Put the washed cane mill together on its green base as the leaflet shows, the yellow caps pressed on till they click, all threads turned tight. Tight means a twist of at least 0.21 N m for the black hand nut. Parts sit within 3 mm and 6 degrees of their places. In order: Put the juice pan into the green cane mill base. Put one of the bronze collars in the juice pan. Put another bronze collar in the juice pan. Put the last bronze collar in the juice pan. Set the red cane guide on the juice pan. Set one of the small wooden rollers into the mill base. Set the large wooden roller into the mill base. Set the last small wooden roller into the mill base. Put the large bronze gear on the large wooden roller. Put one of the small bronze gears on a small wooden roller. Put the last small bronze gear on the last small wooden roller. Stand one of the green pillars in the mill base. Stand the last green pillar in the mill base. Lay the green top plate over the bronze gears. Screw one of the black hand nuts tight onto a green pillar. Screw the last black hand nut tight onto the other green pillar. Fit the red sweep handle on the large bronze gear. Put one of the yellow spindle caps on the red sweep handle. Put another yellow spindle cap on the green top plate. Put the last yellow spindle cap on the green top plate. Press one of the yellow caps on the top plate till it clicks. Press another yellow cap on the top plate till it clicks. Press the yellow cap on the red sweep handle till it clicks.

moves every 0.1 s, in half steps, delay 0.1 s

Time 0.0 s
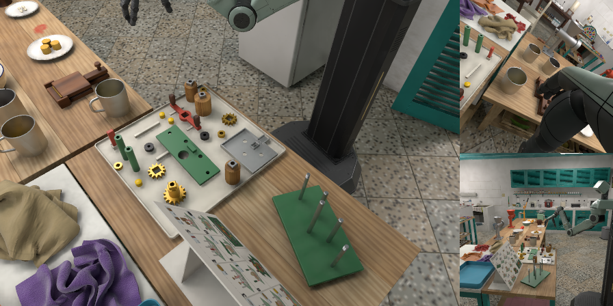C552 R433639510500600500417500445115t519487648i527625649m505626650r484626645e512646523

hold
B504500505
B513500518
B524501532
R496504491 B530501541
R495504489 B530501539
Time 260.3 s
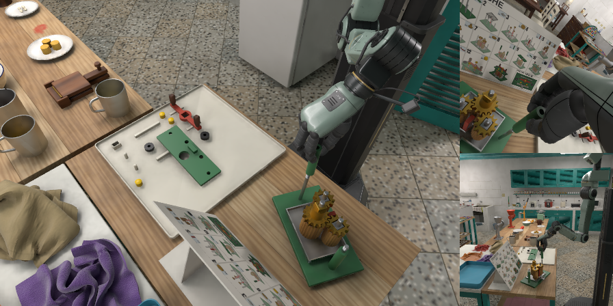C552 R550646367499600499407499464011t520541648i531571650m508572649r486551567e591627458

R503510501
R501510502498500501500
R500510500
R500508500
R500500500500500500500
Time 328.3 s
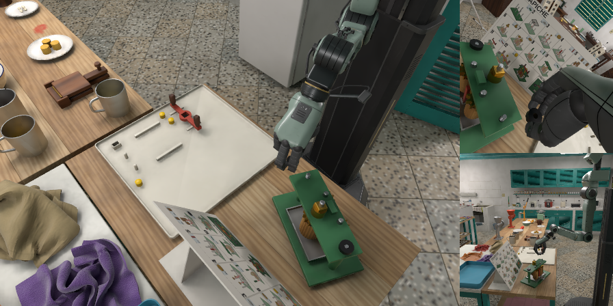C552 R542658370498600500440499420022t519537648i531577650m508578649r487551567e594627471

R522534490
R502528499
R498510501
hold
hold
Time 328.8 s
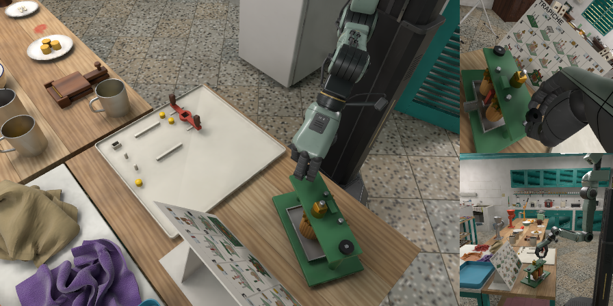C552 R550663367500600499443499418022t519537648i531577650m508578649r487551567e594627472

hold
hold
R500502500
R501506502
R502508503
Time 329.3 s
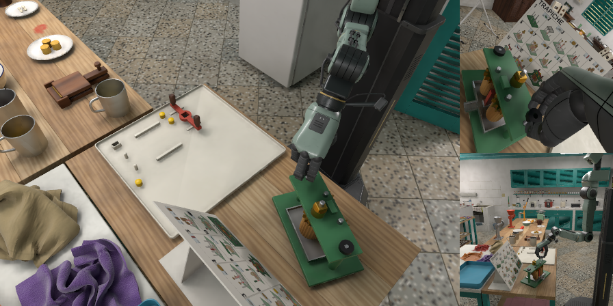C552 R550663367500600499443499418022t519537648i531577650m508578649r487551567e594627473

R503508501
R502508499
R500510500
R498510501
R499512503
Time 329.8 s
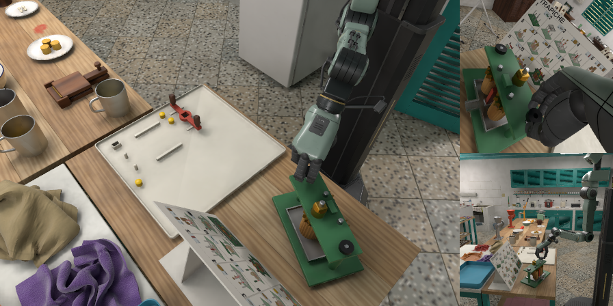C552 R551665367500600499443499418022t519537648i531577650m508578649r487551567e594627473

R500500500
hold
hold
hold
hold
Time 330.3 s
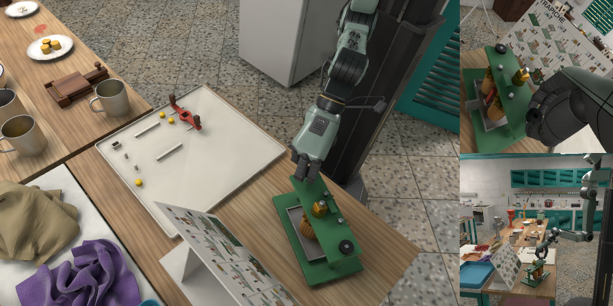C552 R551665367500600499443499418022t519537648i531577650m508578649r487551567e594627473

hold
R498494501
R499486503
hold
hold
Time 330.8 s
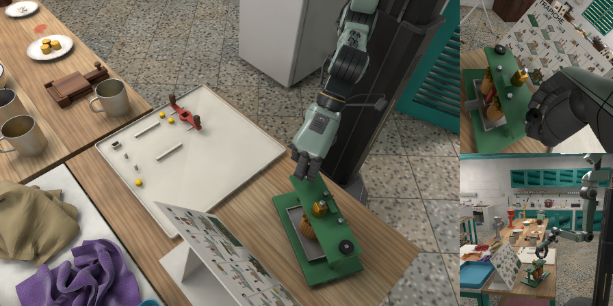C552 R550663368500600499443499418022t519537648i531577650m508578649r487551567e594627473

hold
R499500498502498499500
R500504500503498501500
R501508502
R501510502
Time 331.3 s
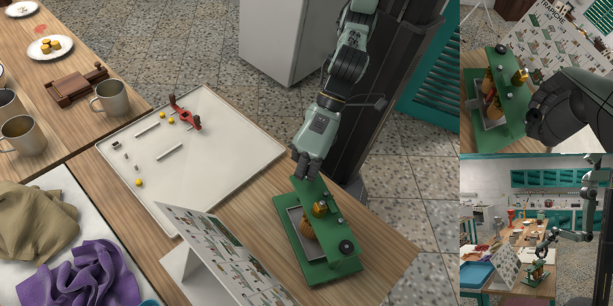C552 R550664368500600500444500417022t519537648i531577650m508578649r487551567e594627473

R500510500
R500510500
R500510500t500514496i498491498r500501500
R500510500
R500510500
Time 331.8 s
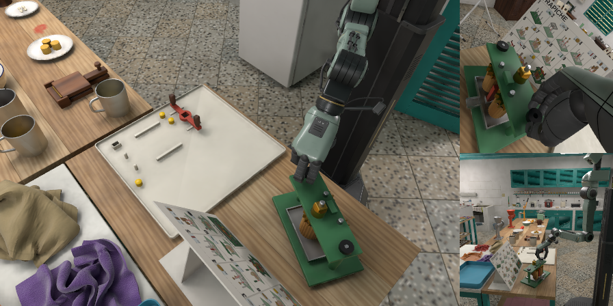C552 R551667368500600501444500417022t519537648i531577650m508578649r487551567e594627473

hold
hold
R496504498t501511497i499494498m500495499
R494502494t500504499i500498499m500498499
R493502493t500501500i500501500m500501500
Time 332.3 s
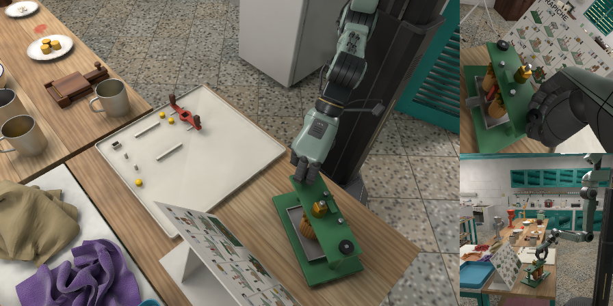C552 R550667367500600500444500417022t518535648i531575649m508577649r487552567e595627473

R493502493t500501500m500502500
R493502490t500501500i500502501
R493502485t500502499i500502500m500502500
R494500476t500502499i500504500m500504500
R495500467t501500499i500508500m500507501r500499503
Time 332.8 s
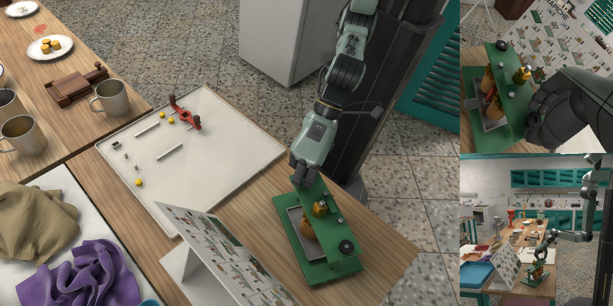C552 R549668365500600501444501417033t517526649i531577650m508579649r487552567e594627471

R497500466t503501499i500509500m500508501r500499506
R500500471t505506499i500507500r500499507
R500500474t505511499r500499507
R495500477t503514498r500499506
R488498482t501515498r500498505
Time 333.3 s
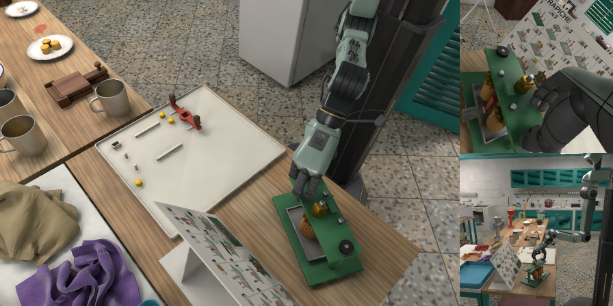C552 R550668359500600501444501417051t522517649i531587650m508588650r487550576e592627466

R482498488t498513498
R480498491t496509499
R479498497500498500500t494505500
R479500504t492501500
R479502509t492497501
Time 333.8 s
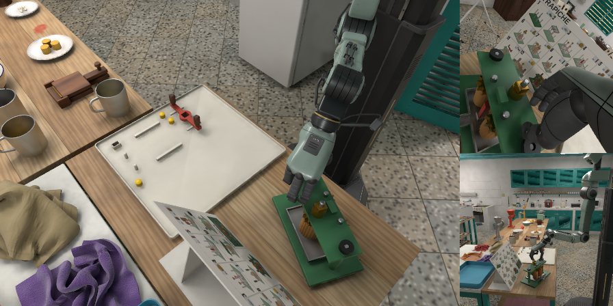C552 R546667356500600501444501417035t524534647i531587650m508588650r487548579e590627462

R483502514t492494501
R486502519t493491502
R490502521t494488502
R494502520t497486502
R501502521t499486501
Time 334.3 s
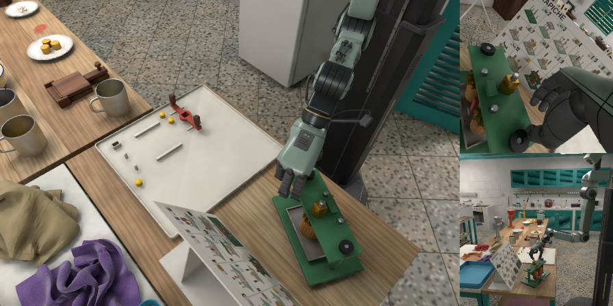C552 R541667360500600501444501417037t515532648i531587650m508588650r487548579e590627463

R508502519t502487501
R513502516t504489501
R515502512t506493501
R518500505t507496501
R520500501t507499501
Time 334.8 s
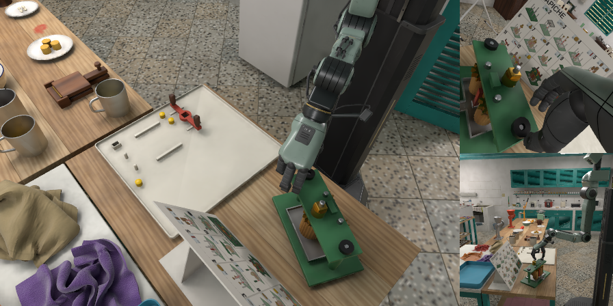C552 R543668364500600501445501417050t515519649i531587650m508588650r487548579e592627467

R521500496t507502500
R521500491t508504500
R518500488t508507500
R515498483t507510500
R510498479t505512499
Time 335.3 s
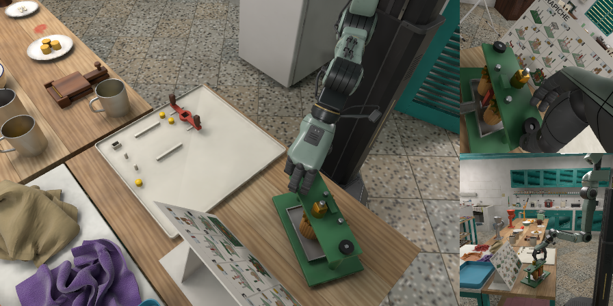C552 R548668363500600501445501417054t520515649i531587650m508588650r487548580e593627468

R506498480t503513499
R500498478t500513498
R494498480t498512499
R489498483t496510499
R485500488t495507499
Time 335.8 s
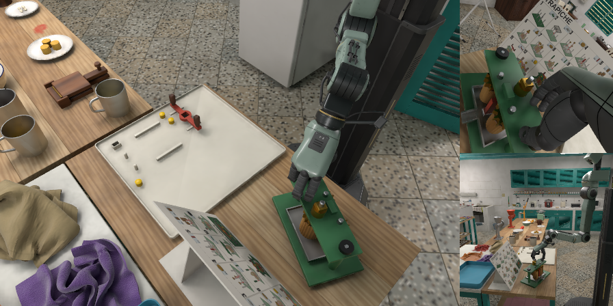C552 R549668358500600501444501417042t526526649i531587650m508588650r487548580e591627465

R481498493t494504499
R480498499t493501499
R479500504t491498500
R479502509t491495500
R483502514t492493501
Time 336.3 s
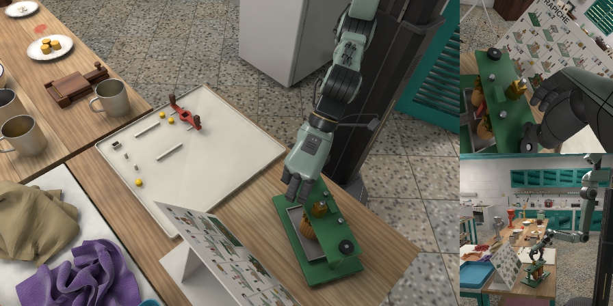C552 R544667356500600501444500417035t522534647i531587650m508588650r487548579e590627462

R486502519t493490501
R490502521t495488502
R497502521t498487502
R501502521t500487502
R506502517t503488501
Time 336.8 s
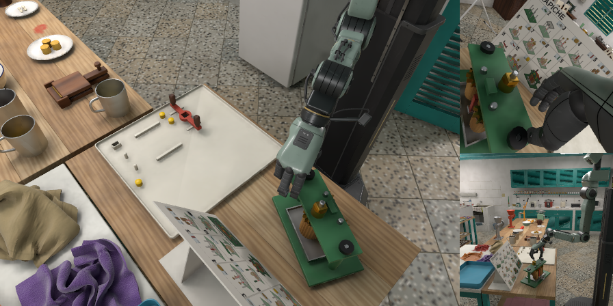C552 R541667361500600501444501417040t513528648i531587650m508588650r487548580e590627464

R511502514t505490501
R515502512t506493501
R519500507t507496501
R520498501t508499500
R521500496t508502500
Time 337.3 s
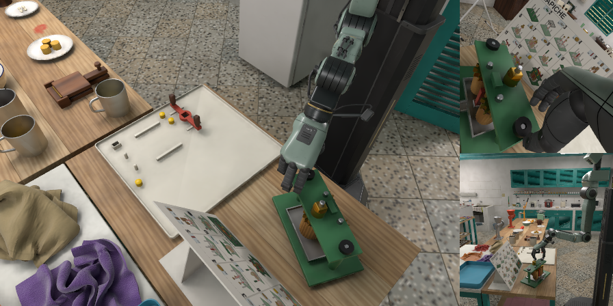C552 R544668364500600501445501417052t515517649i531587650m508588650r487548579e592627468

R521500491t508505500
R518500488t507508500
R515498483t506510500
R510498479t505512499
R505498478t503513499
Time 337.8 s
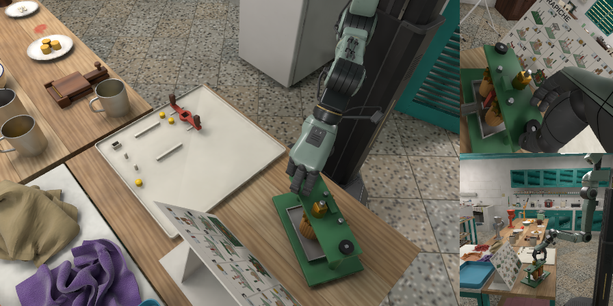C552 R549668362500600501445501417053t522516649i531587650m508588650r487548579e592627468

R500498478t500514499
R495498482t498512499
R490498485t496510498
R485500488t495507498
R481498493t493504499
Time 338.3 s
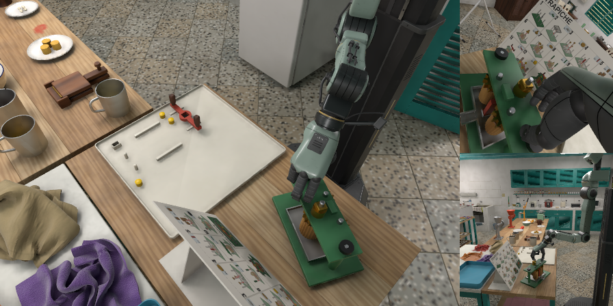C552 R549668357500600501444501417040t525529648i531587650m508588650r487548580e591627464

R479498497t493501500
R481500503t492497500
R480502510t493495501
R483502514t493492501
R485502517t494490501
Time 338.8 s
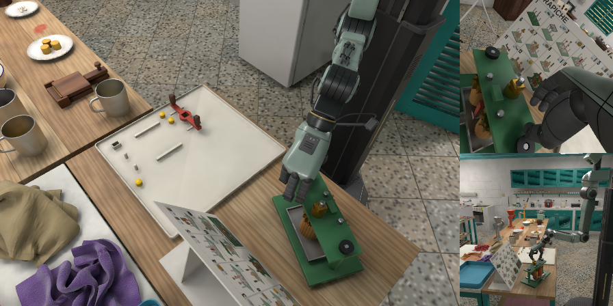C552 R543668357500600501444500417034t520534647i531587650m508588650r487548580e590627462

R490502521t495488501
R497502521t497487502
R501502521t500487502
R505502518t502488502
R507502510t505490501
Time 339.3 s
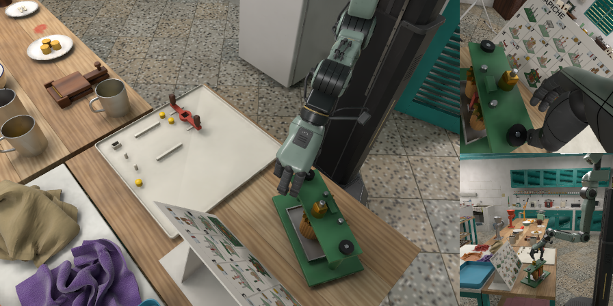C552 R541668362500600501445501417044t513525648i531587650m508588650r487548580e591627465

Rt506493501
Rt507496500
Rt508499500
R504500499t508502500
R509498503t508504500
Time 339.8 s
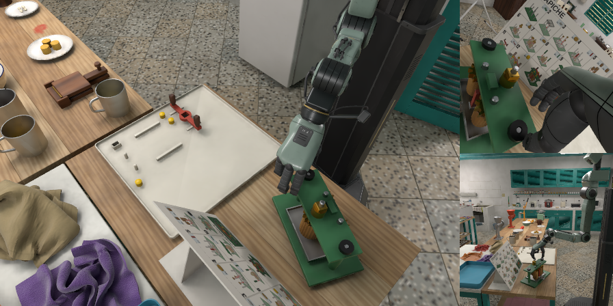C552 R541668363500600501445501417052t515517649i531587650m508588650r487548580e591627466

R514498507t508505500
R519500504t509506500
R521500499t509506500
R522498493t509506500
R523498488t510508500
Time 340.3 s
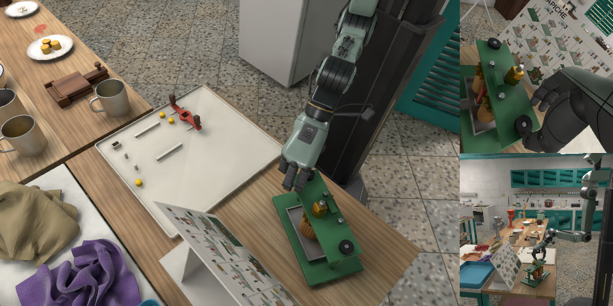C552 R545668365500600501445501416050t517519649i531587650m508588650r487548580e592627468

R521500481t510509500
R516500480t509512500
R509498477t505514499
R505498478t501514499
R499498479t498512498
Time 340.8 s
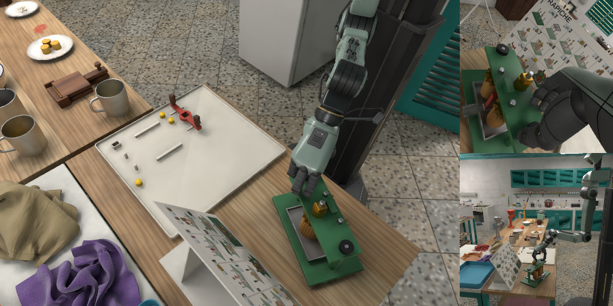C552 R550668361500600501445501417046t528523649i531587650m508588650r487548580e592627467

R494498483t496509498
R490498485t494505499
R488500489t493500500
R485500491t493497500
R480500494t492496500
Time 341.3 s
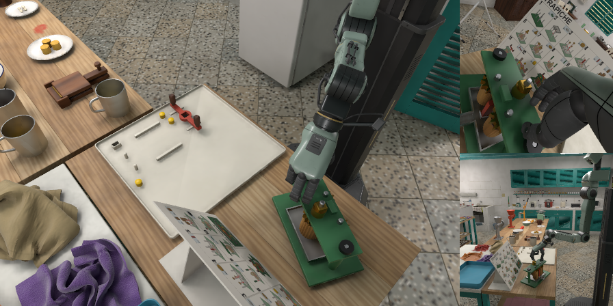C552 R548668357500600501444501417036t525533648i531587650m508588650r487548580e591627463

R477500501t492494500
R478500507t493493501
R480500513t494492501
R484502520t495491501
R489502524t497491501
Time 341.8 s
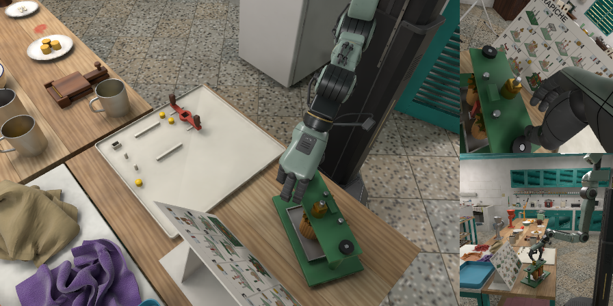C552 R542668357500600501444501417039t518530648i531587650m508588650r487548580e589627461

R496502524t498490501
R501502523t501490501
R507502522
R514500517t504494500
R516500513t504498500
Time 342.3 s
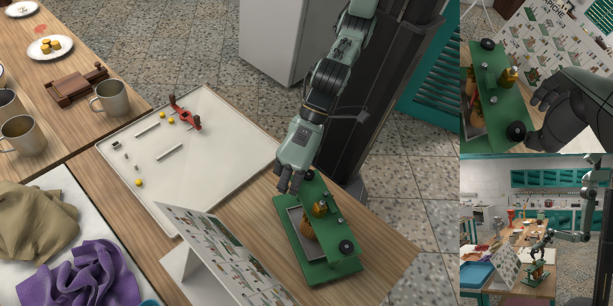C552 R541668363500600501445501417049t515520649i531587650m508588650r487548580e591627466

R518500510t504500500
R521500503t505501500
R522500497t505503500
R522500493t505504500
R520500487t505506500
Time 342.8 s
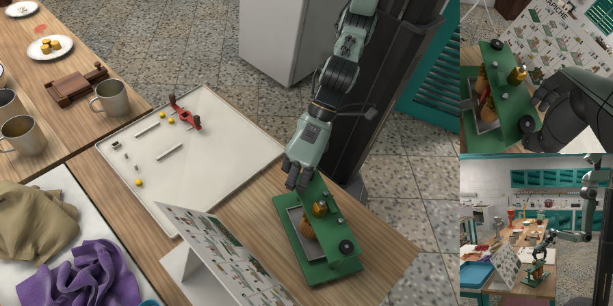C552 R547668365500600501445501417051t517518649i531587650m508588650r487548580e593627469

R516500480t505507500
R511500476t504509500
R505498475t503510500
R499498477t501510500
R492498477t499509499
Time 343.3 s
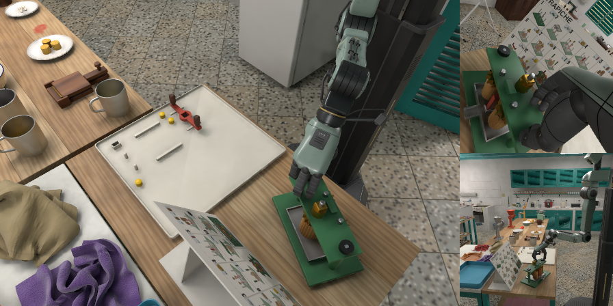C552 R550668360500600501445501417047t523522649i531587650m508588650r487548580e592627467

R485500481t498508499
R481500486t496506499
R480500491t495502499
R479500497t495499500
R476500504t495497500
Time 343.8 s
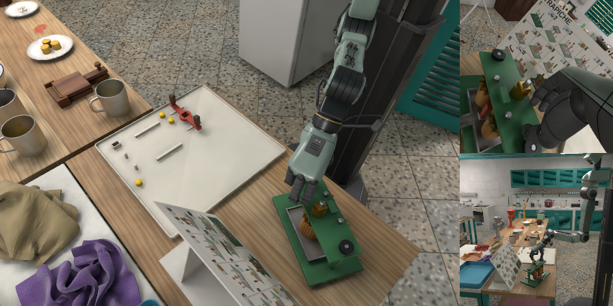C552 R547668356500600501445501417037t523532648i531587650m508588650r487548580e590627462

R477500508t495495500
R482500512t496493501
R485500517t497492501
R488502522t497491501
R495502525t498490501
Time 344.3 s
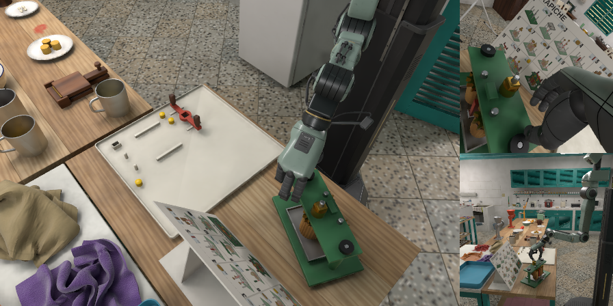C552 R541668358500600501444500417039t518530648i531587650m508588650r487548580e590627462

R502502525t499490501
R507502522t501490501
R513502520t503491501
R516502518
R519500511t504497500
